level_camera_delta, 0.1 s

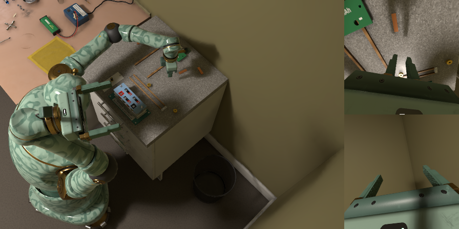R -120 763 405, 96 -10 24, 25 2 -97, 110. L 43 1438 954, -1 100 0, 17 0 -99, 24. Base. Camera 1508, 4 89 45, 100 -4 0

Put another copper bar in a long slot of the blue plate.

R500500500 L547508535501471499500 B500500500
